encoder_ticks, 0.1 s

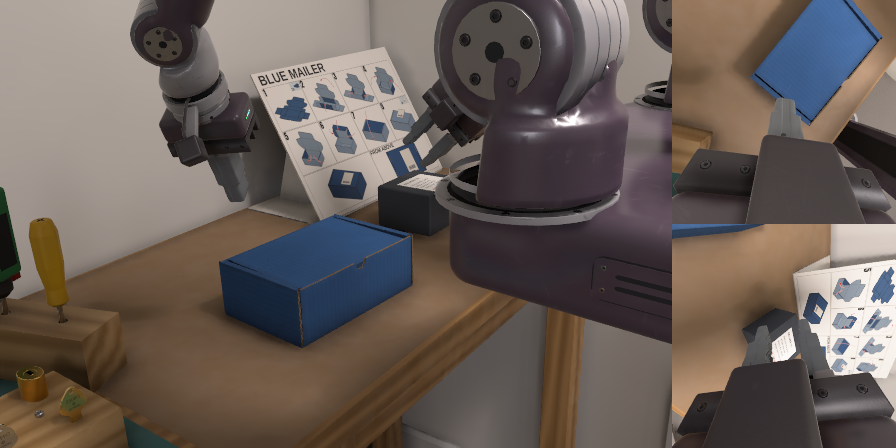R joints 8 6 55 112 -8 -39 -91, 458 -221 1024, 72 0 -70, 70 5 71, 33. L joints 5 13 48 82 45 38 -100, 478 127 1049, 16 -42 -89, -86 -50 8, 0. Torso joints 819. Base. Camera -181 642 1300, 65 -68 -35, -73 -68 -5
2133,2117,2678,3321,1955,1603,1007,33,2102,2193,2597,2981,2558,2477,912,0,819,0,0,2048

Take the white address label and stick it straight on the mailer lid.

2318,2150,2753,3306,1779,1427,990,33,2101,2192,2597,2982,2558,2476,913,0,819,0,0,2048
